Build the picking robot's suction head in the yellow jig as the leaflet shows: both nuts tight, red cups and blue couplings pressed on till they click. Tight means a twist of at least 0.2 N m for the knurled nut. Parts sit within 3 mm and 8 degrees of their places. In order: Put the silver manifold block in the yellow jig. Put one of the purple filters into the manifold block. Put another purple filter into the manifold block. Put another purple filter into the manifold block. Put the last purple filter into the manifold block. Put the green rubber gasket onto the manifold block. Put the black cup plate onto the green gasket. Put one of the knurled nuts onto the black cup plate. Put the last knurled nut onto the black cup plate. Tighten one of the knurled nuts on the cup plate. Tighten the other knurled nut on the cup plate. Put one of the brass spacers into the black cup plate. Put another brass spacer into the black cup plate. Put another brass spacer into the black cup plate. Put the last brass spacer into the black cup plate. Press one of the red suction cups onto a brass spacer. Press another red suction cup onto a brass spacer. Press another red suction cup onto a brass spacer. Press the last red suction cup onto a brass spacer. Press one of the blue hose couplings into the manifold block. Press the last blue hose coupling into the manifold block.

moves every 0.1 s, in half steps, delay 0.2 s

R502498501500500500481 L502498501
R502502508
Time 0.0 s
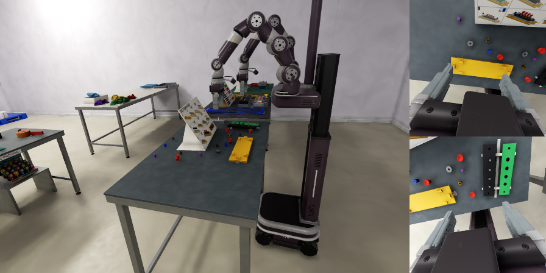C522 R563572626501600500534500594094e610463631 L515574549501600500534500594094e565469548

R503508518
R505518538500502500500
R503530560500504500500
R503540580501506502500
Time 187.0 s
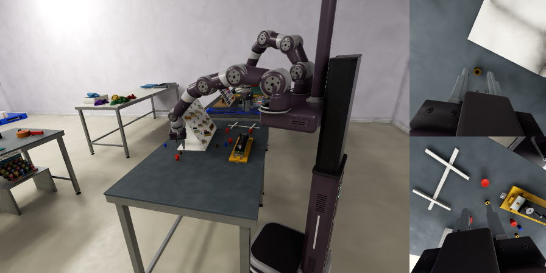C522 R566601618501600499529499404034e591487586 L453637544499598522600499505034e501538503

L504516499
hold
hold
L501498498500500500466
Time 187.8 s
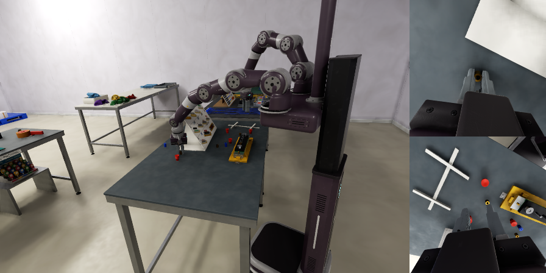C522 R566601618501600499529499404034e591487586 L453642544499598522600500505014e501543503

hold
R512498505 L502484499
R527498513 L502468499
R554498526 L503444497
R573498537 L508428493500498500500
R583498542 L522430481500486500500
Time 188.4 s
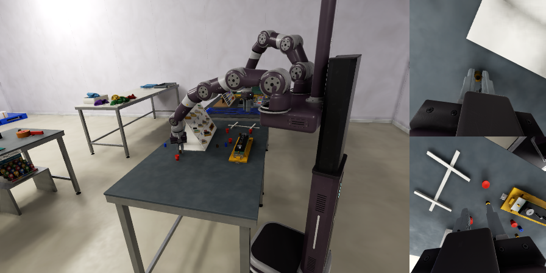C522 R569601620500600499529499404034e594487588 L453638544499597522600500505014e501536503

R583500540502500499500 L538446466499474498500
R563500531 L557466446499462498500
R539498518502500499500 L569484431499452498500
R519496507 L577494423499444496500
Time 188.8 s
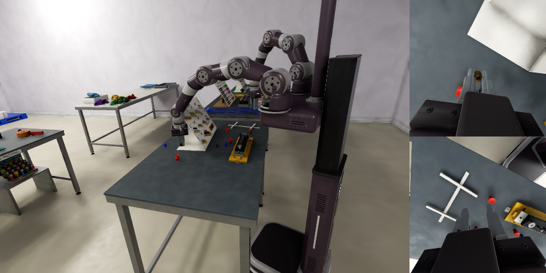C522 R585601629500600499529499404034e603487593 L458625539495597522598501518014e504517501

L580494418494442495500
L585494421489440491500
L593494427483438486500
L599494448485434484500
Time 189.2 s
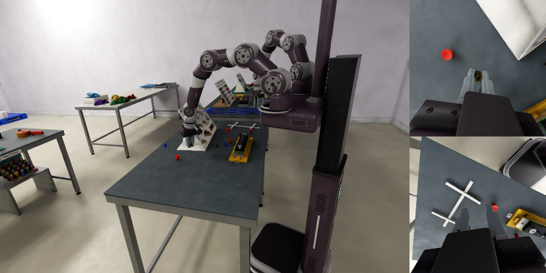C522 R589601631500600500529500404034e605487593 L474623524489598517583500555014e510504498

L605492473487430483500
R502500499 L606492504492430486500
L603490530495430489500
L597490553498436492500
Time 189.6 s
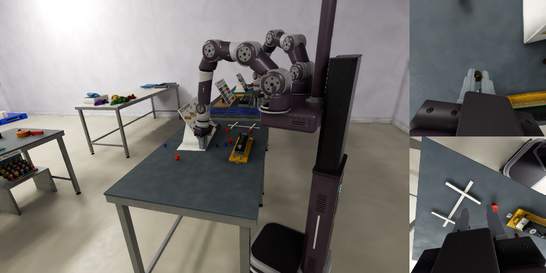C522 R589601631500600500529500404034e604487593 L494622515495600503548500588014e514496504

L592490564501440496500
L587492570501442498500
L584492573501442502500
L584490573500442506500
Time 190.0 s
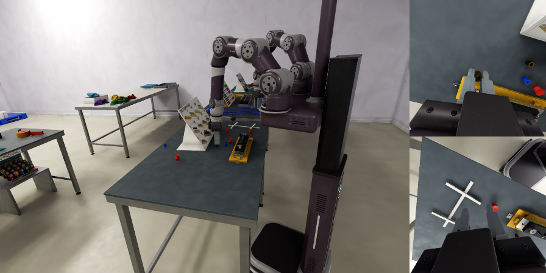C522 R589601631500600500529500404034e604487593 L513619527497600500503500600014e529494515

L584488571500442513500
L581488568494442516500
L579490568491442519500
L579490568492444515500
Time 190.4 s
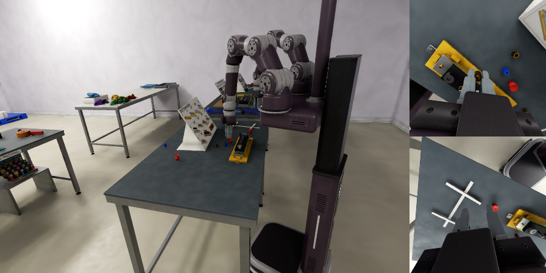C522 R589601631500600500529500404034e604487593 L530617542491599496462501593014e548495522

L578490567493444511500
L568498553495450506500
L553508539500458500500
L532518522502468499500
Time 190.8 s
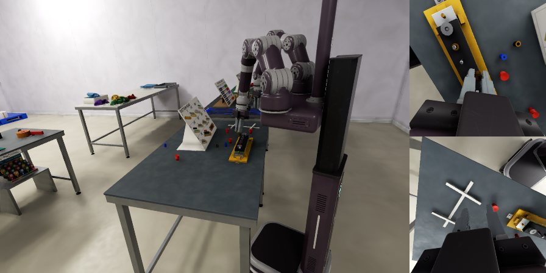C522 R589601631500600500529500404034e604487593 L546616557484597483428501570014e561501530

L513522509502478499500
L502516499502488499500
L499506498
hold
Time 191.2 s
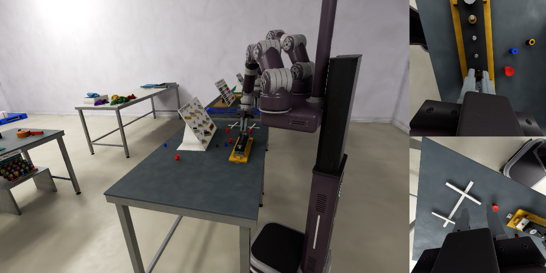C522 R589601631500600500529500404034e604487593 L552619561488597480415500553014e563506533

hold
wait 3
R499496496 L499498496
hold
R499496496 L499498496
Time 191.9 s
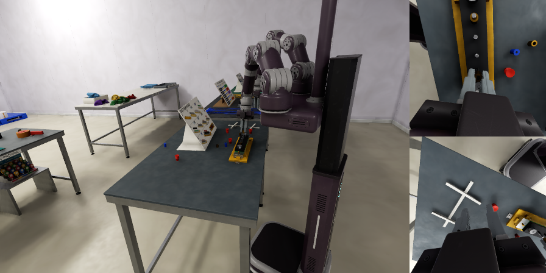C522 R589601631500600500529500404034e604487593 L552620561488597480415500553014e563506533

R499498496
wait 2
L499502498
L500508500
L500514500
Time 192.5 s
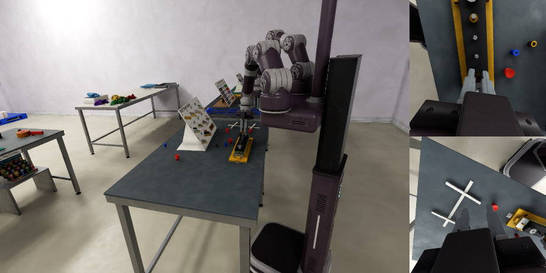C522 R589601631500600500529500404034e604487593 L552620561488597480415500553014e563506533

L501516498
L501510496
hold
hold
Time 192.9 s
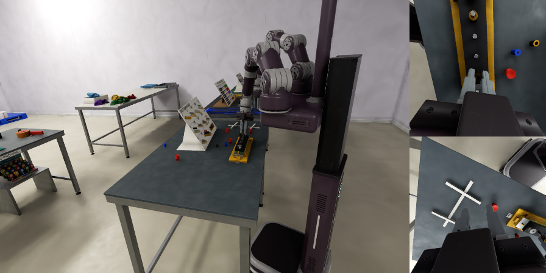C522 R589601631500600500529500404034e604487593 L552623561488597480415500553014e562509534

hold
L499510498
L499522498
L499526498
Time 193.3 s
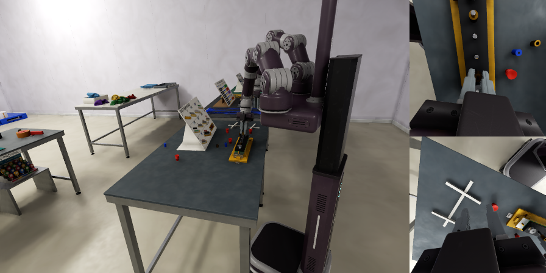C522 R589601631500600500529500404034e604487593 L552624561488597480415500553014e562510534

L501524498
L501514498
L501504496502500499513
hold
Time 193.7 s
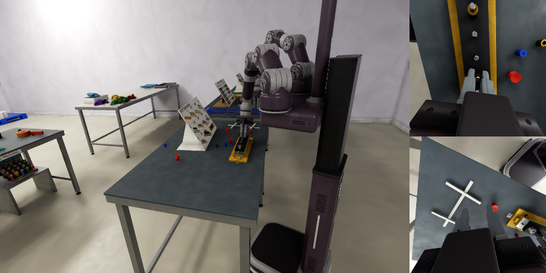C522 R589601631500600500529500404034e604487593 L552629561488597480415500553014e562514535

hold
hold
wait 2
R493504492500494500500 L499486498
R483510486500488500500 L499472498
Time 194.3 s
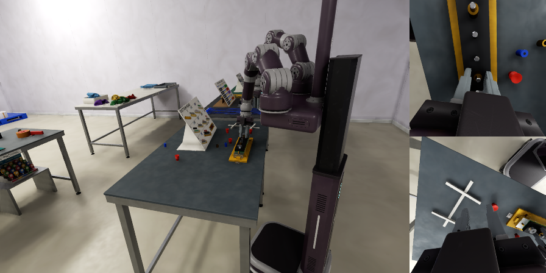C522 R589601631500600500529500404034e604487593 L552629561488597481415500553027e562514535

R468522476500476500500 L499448496
R454534466500466500500 L495434489
R441546455500456500500 L477440473501500498500
R431552450501450502500 L461460453503500497500
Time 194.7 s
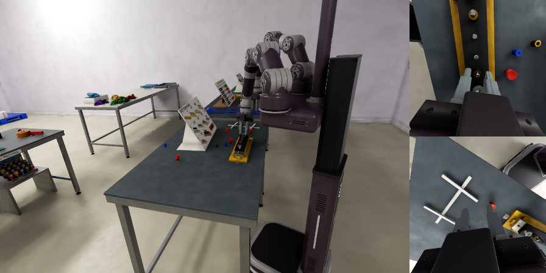C522 R582606627500600499544499410034e599490593 L551620561488598481415500553027e562506533

R426554447501448502500 L446482437508500493500
R428556446501446502500 L436494425514500492500
R428554448501446502500 L432500420517500489500
R430554448501448502500 L432500420519500488500
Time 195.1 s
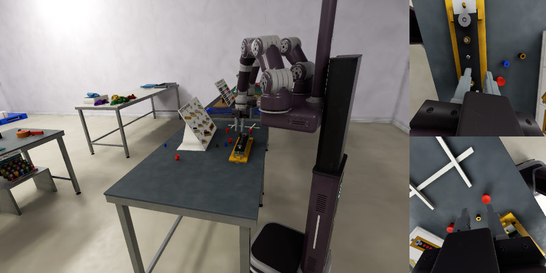C522 R568618616501600500574499433034e587498591 L541615549493599488415500553027e553496524

R438552454501452502500 L431498420516500491500
R450548465501458502500 L430500419509500495500
R471536479501470502500e483526492 L429500417e433492457
R489526491501482502500 L429500417500500500500
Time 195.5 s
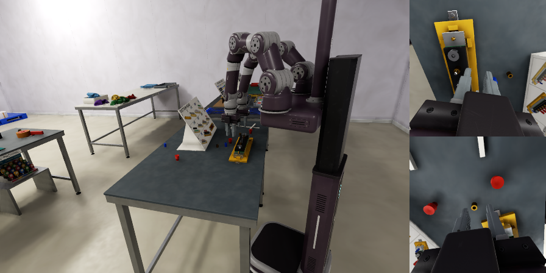C522 R555629607501600500593499462034e576509587 L526615532500600500415500553027e538491513

R497512497501492502500 L431500416
R501504498 L429500415
L429500415
L429500415
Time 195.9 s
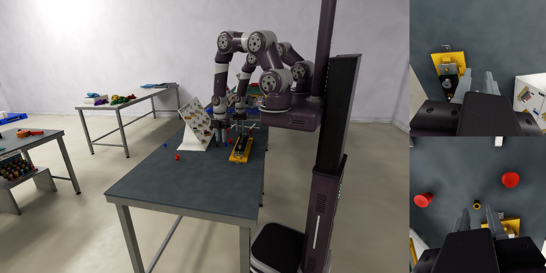C522 R553633606500600500595500470034e575512587 L511615515501600501415500553027e525491502

R500498500 L435500421
L442500432
L459500452
L474500470
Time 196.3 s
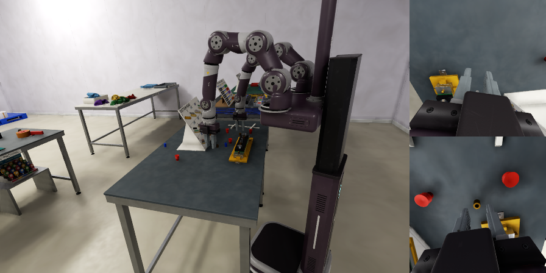C522 R553633606500600500595500470034e575512587 L497615499501600501415500553027e516491489

L487498485
hold
hold
hold
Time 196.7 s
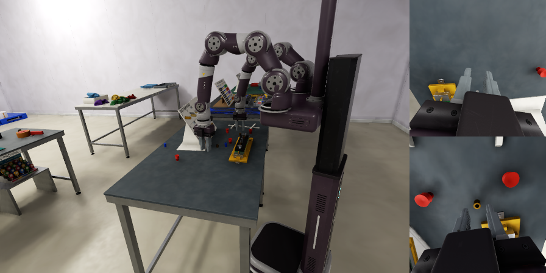C522 R553633606500600500595500470034e575512587 L494616495501600500415500553027e514492486

hold
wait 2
R502498501 L502498501
hold
L502498501
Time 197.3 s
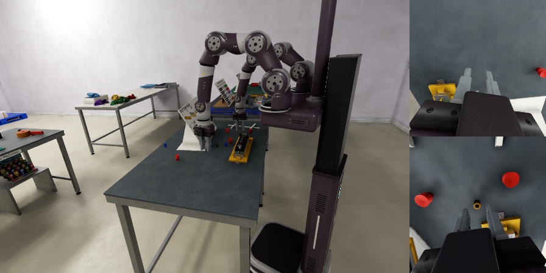C522 R553633606500600500595500470034e575512587 L494616495501600500415500553027e514492486

hold
hold
R502506499 Le508506498
R502516499
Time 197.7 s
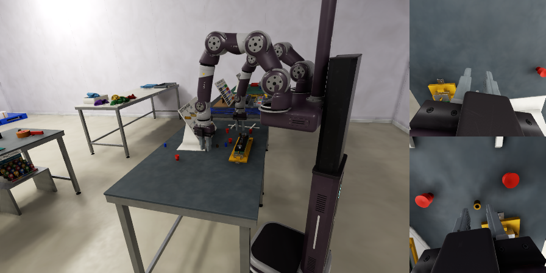C522 R553633606500600500595500470034e575512587 L494616495501600500415500553027e514492486

R502528499
R500536500
R501534498
R502522499
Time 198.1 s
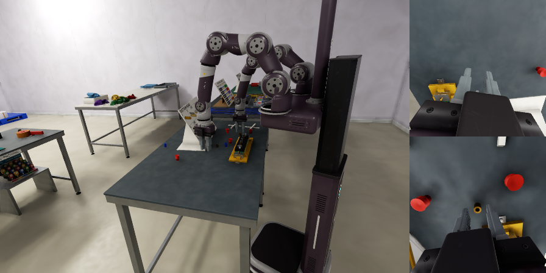C522 R553639606500600500595500470034e574518587 L494615495500600500415500553027e516492486

R502510499
hold
hold
R501498498500500500466
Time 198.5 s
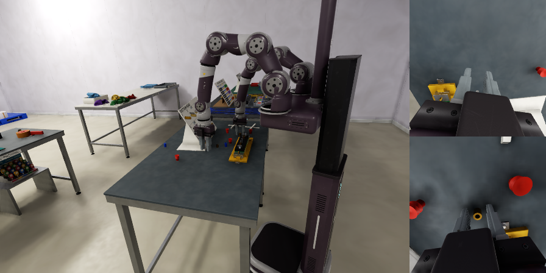C522 R553642606500600500595500470034e574520588 L494616495501600500415500553027e516492486

hold
hold
hold
hold
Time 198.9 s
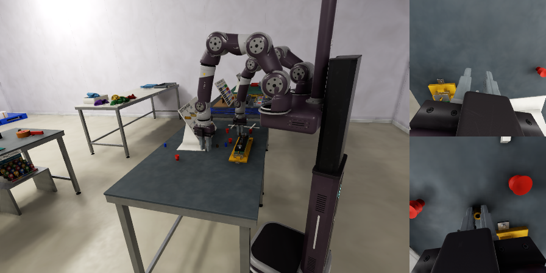C522 R553642606500600500595500470015e574520588 L494616495501600500415500553027e516492486

R502498499
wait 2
R502488499
R502472499
R502448499
R500432494
R500430477
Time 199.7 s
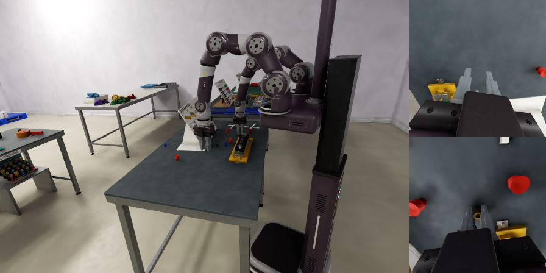C522 R553638606500600500595500470015e575515587 L494616495501600500415500553027e516492486

R499438454
R495456428
R494470408
R495478397
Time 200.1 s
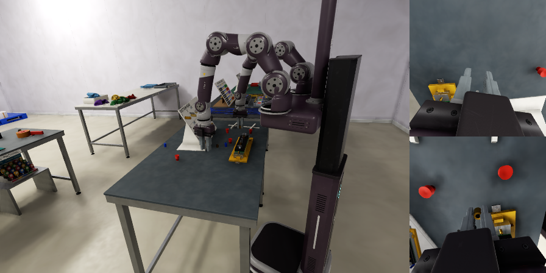C522 R553625600500600501595500470015e575503580 L494616495501600500415500553027e515492486

R494480395
R494480395498498501500
R494480395
R495480397
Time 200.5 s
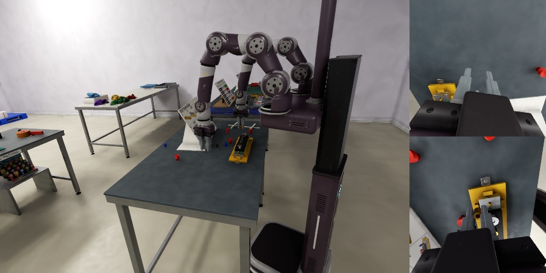C522 R551620579500600501595500470015e572496566 L494616495501600500415500553027e515492486

R496484403
R497494420
R499506440
R501516466
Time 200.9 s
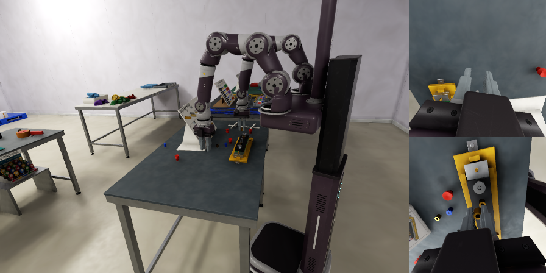C522 R550617559500600501596500471015e570493552 L494616495501600500415500553027e515492486

R500520485
R501514496
hold
hold
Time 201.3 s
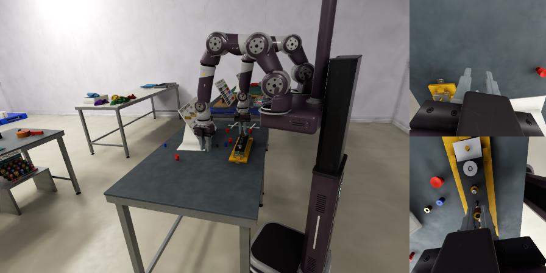C522 R549620552500600500596500471015e568496549 L494616495501600500415500553027e515492486

hold
hold
hold
R502504501
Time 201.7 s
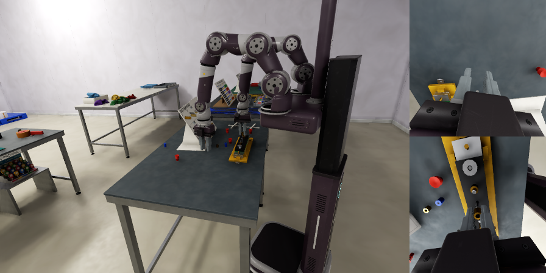C522 R549620552500600500596500471015e568496549 L494616495501600500415500553027e515492486

R502508501
R502514501
R502516501
R502510501
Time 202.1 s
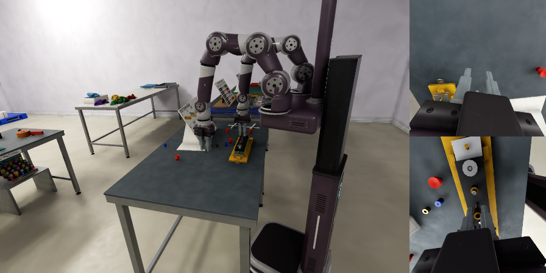C522 R549622553500600500596500471015e567497550 L494616495501600500415500553027e515492486

hold
hold
R502510499
R502522499
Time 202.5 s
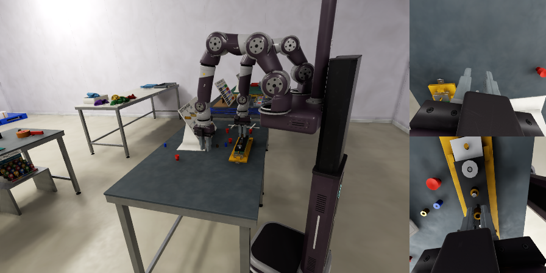C522 R549624553500600500596500471015e567499550 L494616495501600500415500553027e515492486

R502526499
R502524499
R502514499
R504504499500500500512
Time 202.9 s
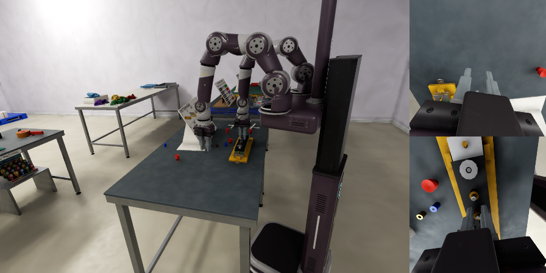C522 R549629553500600500596500471015e564503550 L493616495501600500415500553027e515492486

hold
hold
hold
hold
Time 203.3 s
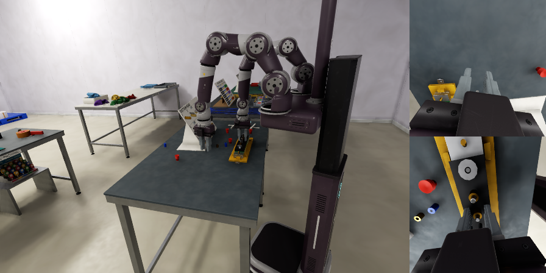C522 R549630552501600500596499471027e564504550 L494616495501600500415500553027e515492486

hold
R502484501
R502468501
R498448501
R490438503500500500507
R471454507
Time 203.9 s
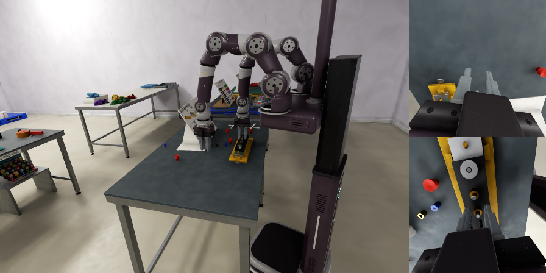C522 R549624553500600500596500471027e567499550 L494616495501600500415500553027e515492486

R447482511
R422512517
R402530523
R399538524
